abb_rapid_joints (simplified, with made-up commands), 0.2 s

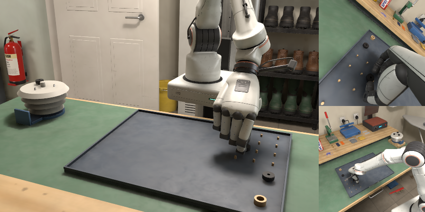R joints -37 20 113 -57 26 66, 578 333 841, 0 0 -100, 99 14 0, 17, tips 24 40 154, 24 94 156, 9 62 105, -14 57 94, -30 56 84. Torso joints 440. Base. Camera 1359 528 1263, -81 -46 -36, -50 87 0
MoveAbsJ [-37.0,19.7,112.5,-57.3,25.6,66.0], v10, fine, tool0;
g_MoveTo 16.5;
Set_thumb [24.4,40.0,154.2];
Set_index [24.1,93.9,156.5];
Set_middle [9.2,61.8,105.2];
Set_ring [-13.9,57.3,93.8];
Set_little [-30.1,55.5,84.4];
Set_torso [440.5];
Set_base [0.0,0.0,0.0];

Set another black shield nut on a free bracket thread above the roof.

MoveAbsJ [-36.7,20.3,112.8,-57.3,24.2,66.5], v40, fine, tool0;
g_MoveTo 13.6;
Set_thumb [24.3,40.0,154.2];
Set_index [25.1,88.8,156.5];
Set_middle [9.2,62.0,105.1];
Set_ring [-14.0,57.4,93.1];
Set_little [-30.3,56.2,83.7];
